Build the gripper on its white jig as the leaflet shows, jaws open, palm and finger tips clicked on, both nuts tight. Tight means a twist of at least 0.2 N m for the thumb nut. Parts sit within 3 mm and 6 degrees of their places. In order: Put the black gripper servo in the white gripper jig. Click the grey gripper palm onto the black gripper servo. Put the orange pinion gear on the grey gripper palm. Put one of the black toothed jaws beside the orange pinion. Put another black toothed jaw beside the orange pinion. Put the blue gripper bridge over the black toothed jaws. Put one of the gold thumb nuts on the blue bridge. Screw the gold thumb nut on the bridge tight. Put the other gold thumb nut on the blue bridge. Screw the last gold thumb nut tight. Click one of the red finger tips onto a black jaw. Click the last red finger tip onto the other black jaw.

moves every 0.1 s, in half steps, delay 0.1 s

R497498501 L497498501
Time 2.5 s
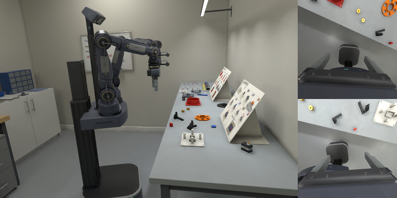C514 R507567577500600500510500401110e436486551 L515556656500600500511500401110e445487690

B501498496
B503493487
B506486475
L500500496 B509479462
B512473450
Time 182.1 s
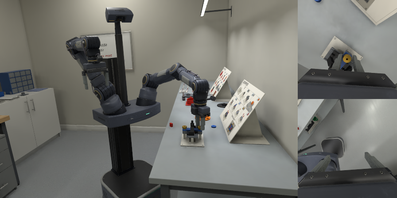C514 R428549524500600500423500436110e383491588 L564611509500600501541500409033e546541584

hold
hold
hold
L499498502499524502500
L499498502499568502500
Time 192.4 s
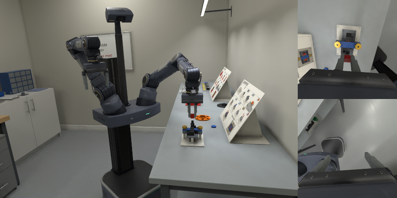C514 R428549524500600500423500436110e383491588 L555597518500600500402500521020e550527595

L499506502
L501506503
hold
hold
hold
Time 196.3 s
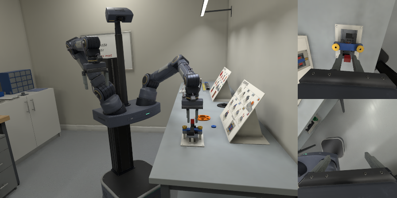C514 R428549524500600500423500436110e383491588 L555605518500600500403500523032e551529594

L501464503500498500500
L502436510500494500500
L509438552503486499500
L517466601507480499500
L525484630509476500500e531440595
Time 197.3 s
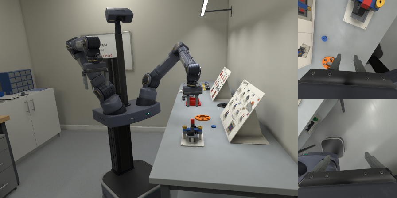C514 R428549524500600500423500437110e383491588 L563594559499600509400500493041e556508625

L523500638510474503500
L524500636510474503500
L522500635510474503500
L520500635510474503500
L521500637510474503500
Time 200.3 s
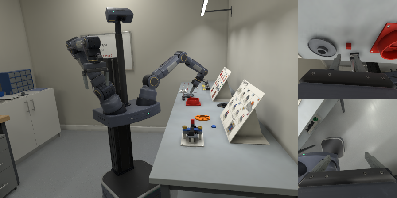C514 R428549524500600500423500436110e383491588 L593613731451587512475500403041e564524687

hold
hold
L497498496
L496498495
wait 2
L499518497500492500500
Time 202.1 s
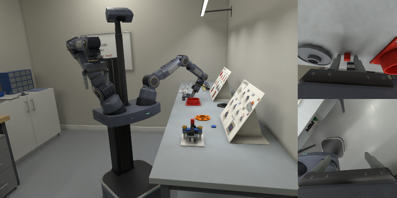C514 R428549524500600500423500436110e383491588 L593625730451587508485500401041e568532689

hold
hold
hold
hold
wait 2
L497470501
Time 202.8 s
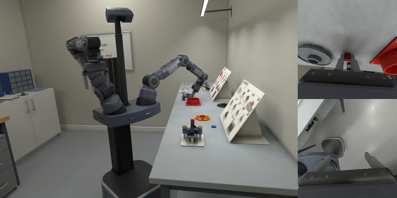C514 R428549524500600500423500436110e383491588 L593625730451587508485500401020e568532689

L497436501500502500500
L497402501500508500500
L497386496500514500500
L495386479500520500500
L490394454500524500500
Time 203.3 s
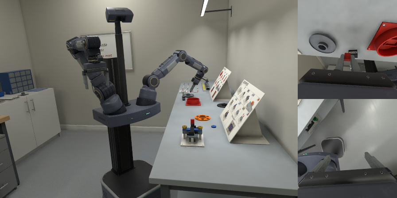C514 R428549524500600500423500436110e383491588 L593605730452587511478500403020e563522686

L483426419499524502500
L479462394499524502500e451434459
L478486382501524503500
L477494380500524500500
L477498380500522500500
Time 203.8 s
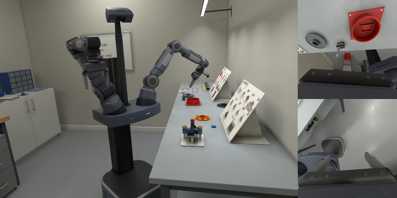C514 R428549524500600500423500437110e383491588 L588592706455586523456501410020e551503675

L476500377500524500500
L478500378499524502500
L478500378497522501500
L476498377498522499500
L476500377500524500500
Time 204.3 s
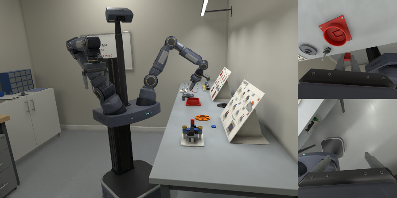C514 R428549524500600500423500436110e383491588 L582592673461587531438501422020e543495668

L477500380499524502500
L479504381499524502500
L479516392498522499500
L483530412498518499500
L488542444499514502500
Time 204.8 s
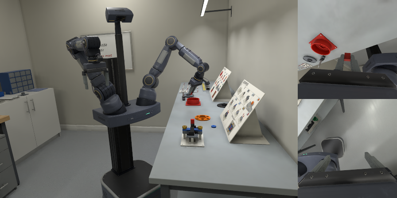C514 R428549524500600500423500436110e383491588 L577594643469587539422501437020e546495660

L495548475499512502500
L498532495
L500512500
hold
hold
hold
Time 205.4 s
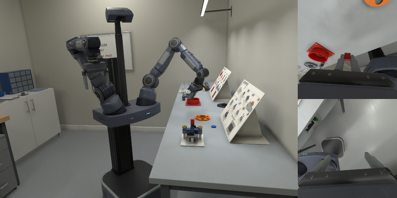C514 R428549524500600500423500436110e383491588 L576602638471587541418500442020e552499656

hold
L498498504
hold
hold
L499500502
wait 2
B503497500
B511489498
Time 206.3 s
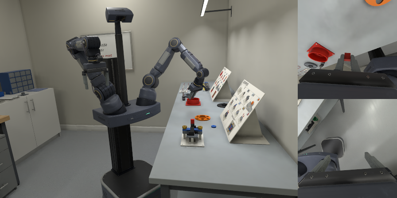C514 R428549524500600500423500436110e383491588 L576602638471587541418500442020e552499656

B521478496
B531467495
B537461494
B538459494
B536462494
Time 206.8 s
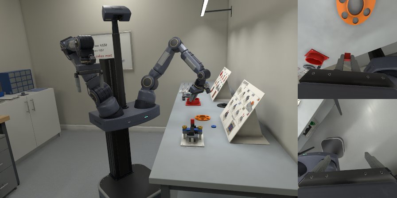C514 R424549504500600500422500438110e381491572 L573602616472587541417500444020e550499637

B530469495
B519480497
B508491499
hold
hold
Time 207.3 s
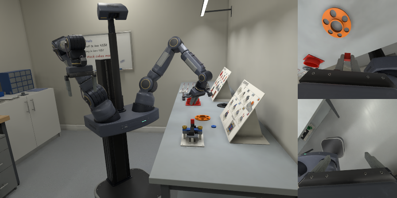C514 R420549489500600501421500439110e377491555 L571602599472586542417500445020e547499618

hold
hold
hold
hold
L497494501
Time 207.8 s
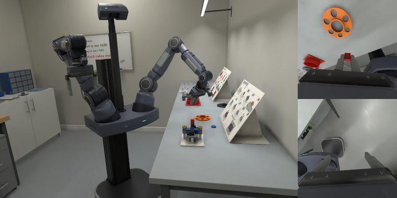C514 R421549489500600500421500439110e377491555 L571602599472587542417500444020e547499618

L497472492500506500500
L496452478500514500500
L489450443500520500500
L480462408500524500500
L476480386500526500500
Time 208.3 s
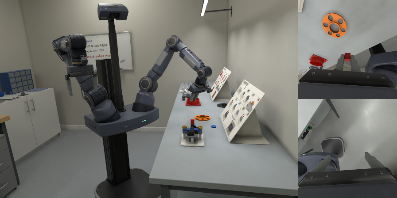C514 R420549490500600500421500439110e377491555 L570593590477587544411500454020e545497617

L475490379500528500500
L474494376500528500500
L473494378500528500500
L474494376500528500500
L475494379500528500500
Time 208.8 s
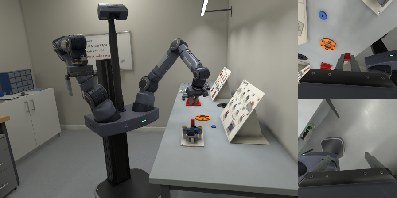C514 R421549489500600500421500439110e377491555 L563591558489586549402500478020e550503598

L476494377497528501500
L475494379498528499500
L474494376500528500500
L476494377500528500500e476558399
L479498385498526499500
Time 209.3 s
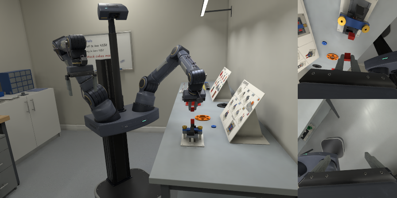C514 R420549489500600500421500439110e377491555 L556589525501586551400500503020e547514573

L481504402498522499500
L486518427498520499500
L492528455500516500500
L499520481
L500506496498502499500
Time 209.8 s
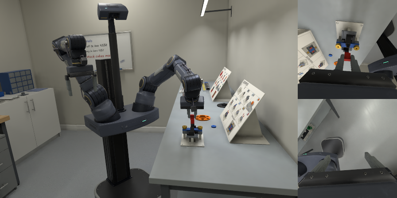C514 R420549489500600500421500439110e377491555 L552593505510586550402499521020e539527553

hold
hold
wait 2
L503500504
hold
hold
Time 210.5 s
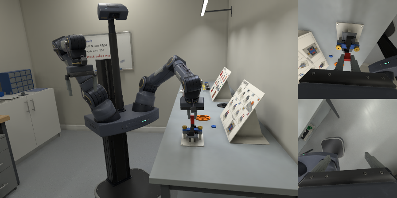C514 R420549489500600500421500439110e377491555 L553593504510587549402500521020e539528553

hold
L498510504500502500500
L497520505500504500500
L500518504
L501510503
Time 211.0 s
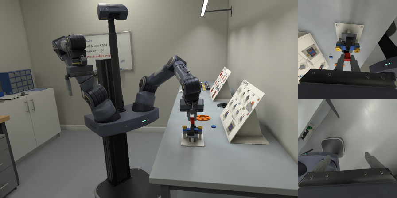C514 R420549489500600500421500439110e377491555 L552596505511586549403500522020e539528553

L501506503
hold
L499500502
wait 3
L499500502
L499504502500502500500
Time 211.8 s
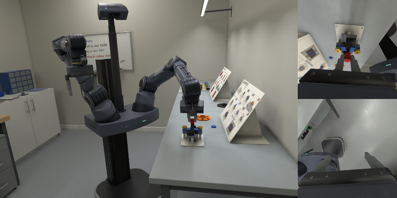C514 R420549489500600500421500439110e377491555 L552598505511587549403500522020e540529552

L498506504
L498508504
L501508503
L501508503
L501508503
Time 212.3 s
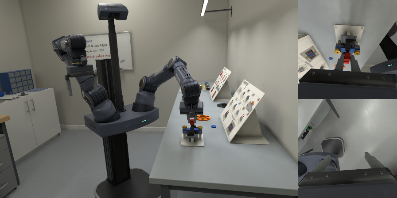C514 R420549489500600500421500439110e377491555 L552599505512586549403500523020e540529552

L499508502
L501508503
L501510503
L501510503
L499506502
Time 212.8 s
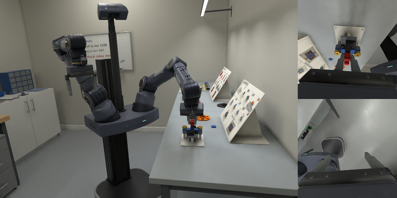C514 R420549489500600500421500439110e377491555 L552601505512586549403500523020e540530552

hold
hold
L501506503
L501510503
L501512503
L501514503
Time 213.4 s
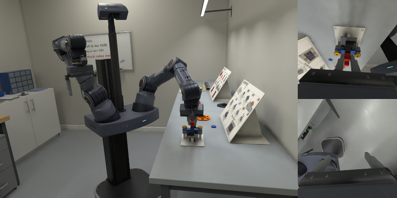C514 R420549489500600500421500439110e377491555 L552602505512586549403500523020e540531551

L501514503
L501512503
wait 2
L501504503
L501500503497500501512
hold
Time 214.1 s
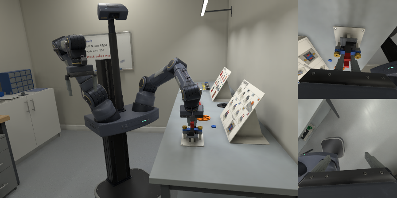C514 R420549489500600500421500439110e377491555 L552603505512586549403500523020e540531551

hold
L499498502
L498498504
hold
hold
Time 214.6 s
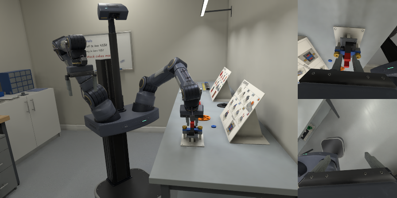C514 R420549489500600500421500439110e377491555 L552603505511587548403500523032e540531552

hold
L501470503
L500438504
L491410518
L481400537e499442540
L468402565
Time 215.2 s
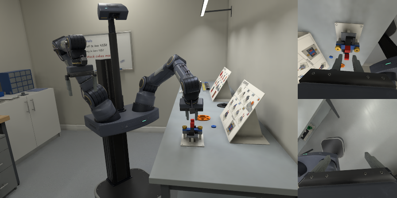C514 R420549489500600500421500439110e377491555 L552593506511587548403500523032e539525554

L461416583502500501540
L457426586502500501540
L459436578502500501540
L467448568500500500540
L476462551500500500540
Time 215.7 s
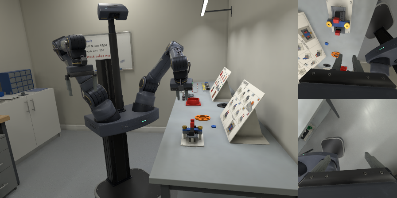C514 R420549489500600500421500439110e377491555 L542571525512587548403500524032e539506574

L486478531502498501540
L494492511502500501540
L499498502500500500539
L499498502500500500500
hold
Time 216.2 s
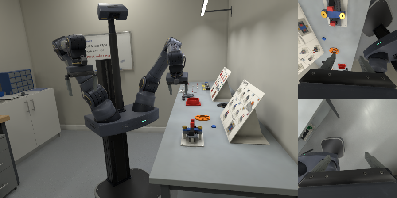C514 R420549489500600500421500439110e377491555 L539566532512587548403500524081e538501580

hold
hold
hold
hold
hold
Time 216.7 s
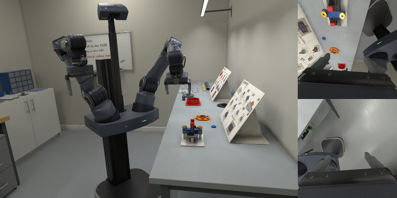C514 R420549489500600500421500439110e377491555 L539566532512587549403500524110e538501580

hold
hold
hold
hold
hold
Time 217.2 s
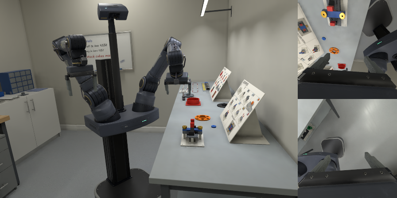C514 R420549489500600500421500439110e377491555 L539566532512587549403500524110e538501580

done
